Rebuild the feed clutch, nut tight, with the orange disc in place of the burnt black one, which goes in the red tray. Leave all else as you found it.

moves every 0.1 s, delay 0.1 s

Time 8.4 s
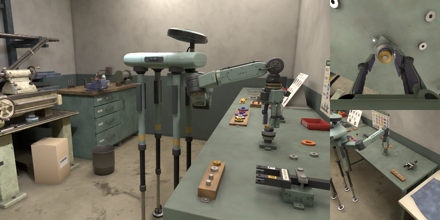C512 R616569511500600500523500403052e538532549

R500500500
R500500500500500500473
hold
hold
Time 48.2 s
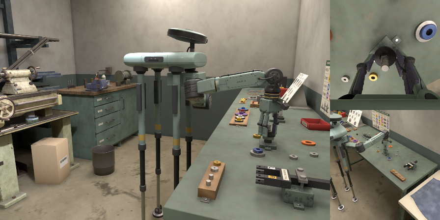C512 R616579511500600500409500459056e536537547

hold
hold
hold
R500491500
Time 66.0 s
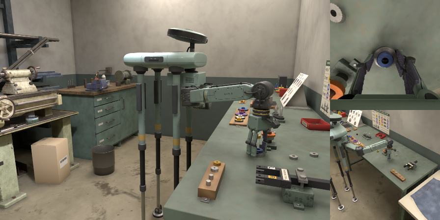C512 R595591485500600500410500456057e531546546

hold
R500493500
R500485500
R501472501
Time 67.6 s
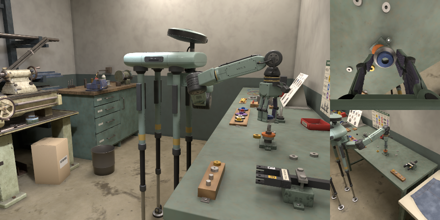C512 R613561507500600500410500456057e539529549

R507504508
hold
R500501501
R500500500
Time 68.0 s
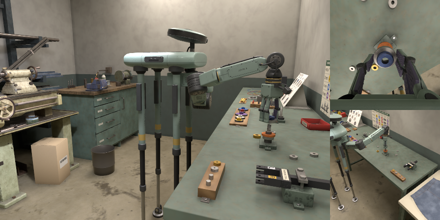C512 R616562511500600500410500456057e539530549

hold
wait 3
R500502500
R500506501
R500513501
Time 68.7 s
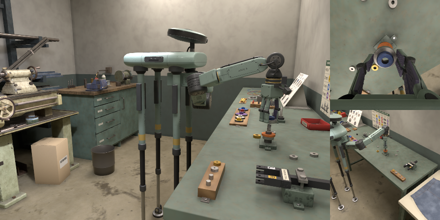C512 R616563511500600500410500456057e539530549

R500517500
R500517500e495506499
R499514500
R499512501
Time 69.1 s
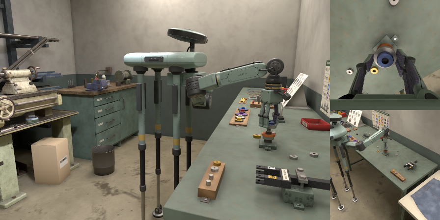C512 R616570511500600500410500456057e537534548

R499511500
R500511500
R500509500
R500506500
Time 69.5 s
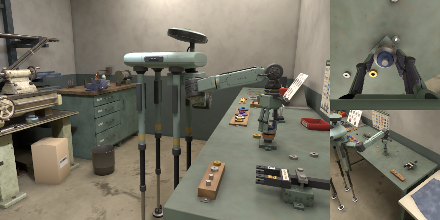C512 R616575511500600500410500456057e536536547

hold
hold
R500501500500500500515
hold
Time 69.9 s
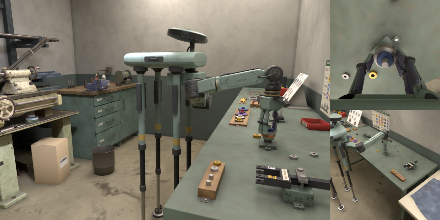C512 R616576511500600500410500456057e536537547

hold
hold
hold
hold
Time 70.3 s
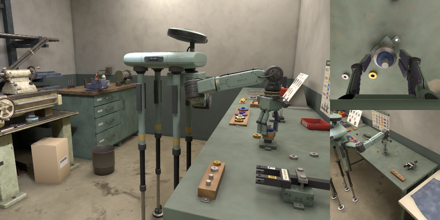C512 R616576511500600500410500456072e536537547

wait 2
R500483500500500500479e503489503
R500467502e505480506
R500462512500499500500e502481507
R499472524500497500500e496487506
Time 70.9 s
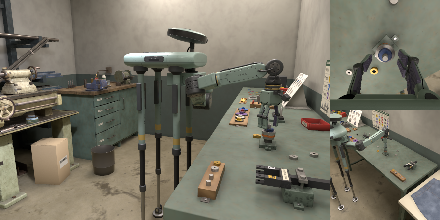C512 R616568511500600500410500456063e537533548

R499484539500495500500e488491507
R499496550500495500500e484495507
R500510554500495500500e483501505
R499522547500496500500e485508502
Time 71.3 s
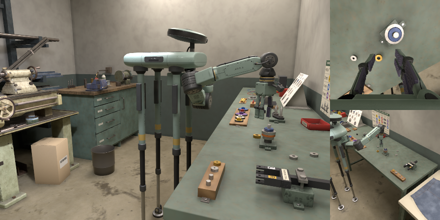C512 R615562528500600499413500450051e533529551

R499535534501496500500e488514499
R500541522501496500500e492519496
R500534511501496500500e495517496
R500522504501496500500e497512497
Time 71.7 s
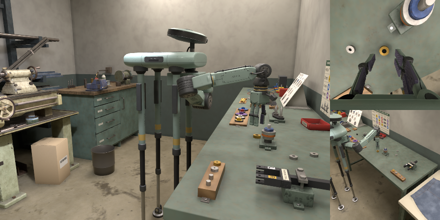C512 R615578541500600499417499445051e527535551

R500511501
R500506500501499500500
hold
hold
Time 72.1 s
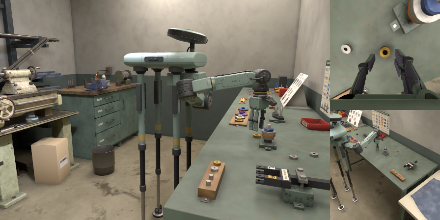C512 R615581542500600500418500443051e527537550

hold
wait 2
R500511500
R501521500
R501524500e498509498
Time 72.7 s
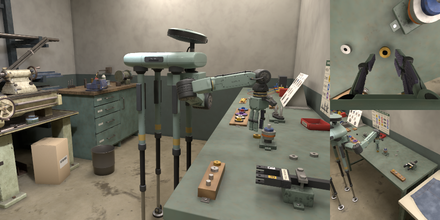C512 R615582542500600500418500443051e527538550

R500520500
R499511500
hold
hold
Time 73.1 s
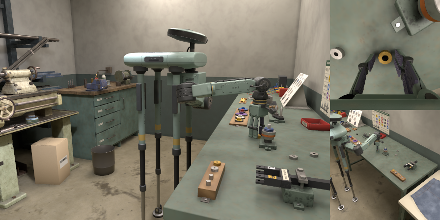C512 R615591542500600500418500443051e526542549

R500499500500500500474
hold
hold
hold
hold
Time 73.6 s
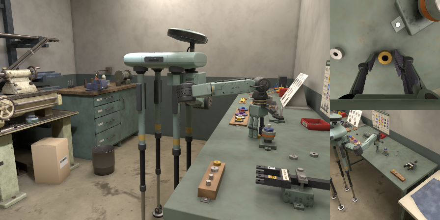C512 R615590542500600500418500443049e526541549

hold
hold
hold
hold
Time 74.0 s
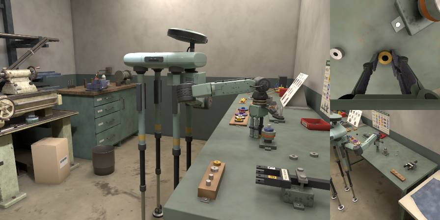C512 R615590542500600500418500443034e526541549

hold
hold
hold
R500493500
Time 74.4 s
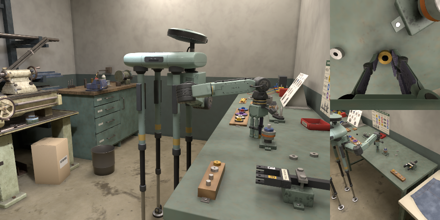C512 R615590542500600500418500443034e526541549

R500484499
R501467498e504484503
R501453495500499500500e506477505
R500447489e509475505
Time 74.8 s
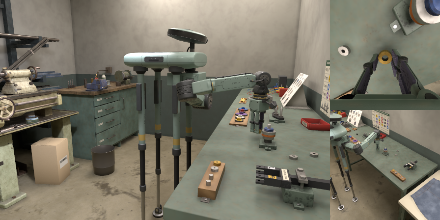C512 R615581541500600500418500443034e527539550

R500449480e512480503
R501460466e515485501
R501474454e517492498
R501488447499499500500e519498495
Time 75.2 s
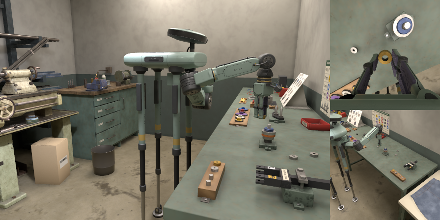C512 R615561528500600501419500442034e533529551

R501497449e518502494
R500504462e512504495
R500507477e507504496
R500507489
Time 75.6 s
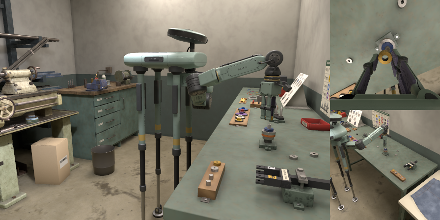C512 R616561513500600501419500441034e539530549

R500504494
hold
hold
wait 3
R500503501
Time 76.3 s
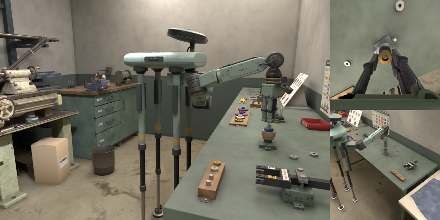C512 R616562511500600500419500441034e539531548

R500507501
R500509500
R500507500
R500506500
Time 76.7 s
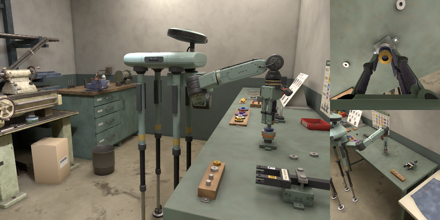C512 R616565511500600500419500441034e539533548

R500506500
R500507500
R500506500
R500503500
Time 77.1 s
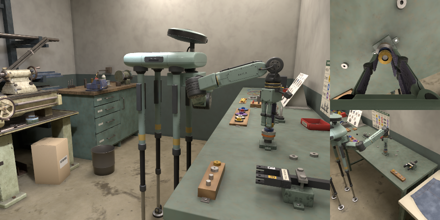C512 R616568511500600500419500441034e538534548

hold
hold
R500501500500524500500e499493503
R500501500500548500500e498488505
R500501500500561500500e498486506
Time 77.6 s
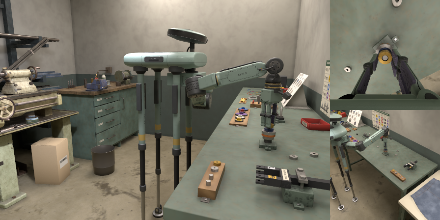C512 R616568511500600500408500460034e538534548

R500501500500560500500
R499501500500561500500
R499501500500561500500
R499501500500560500500
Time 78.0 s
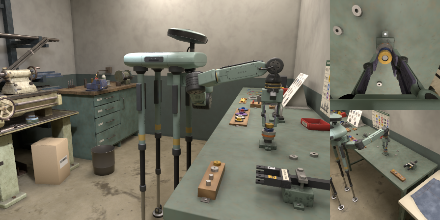C512 R616568511500600500410500544034e537529550

R499501500500560500500e500504498
R499501501500562500500
R499501501500561500500
R499501501500560500500e498502500
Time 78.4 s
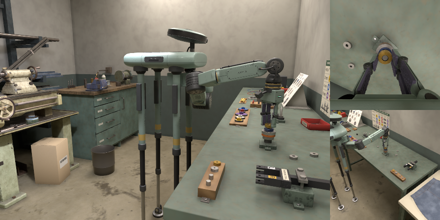C512 R616568510500600500475500597034e538529550

R499501501500561500500
R499501501500562500500e499503499
R499501501500561500500
R499501502500562500500
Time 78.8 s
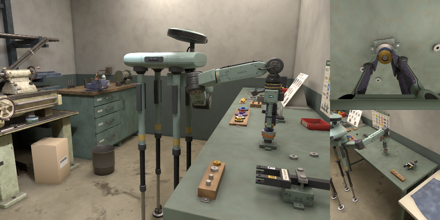C512 R616568510500600500558500581034e537529550

R499501502500561500500e499503499
R499501502500561501500
R500501502501560500500e500502499
R500501502501561500500e500501499
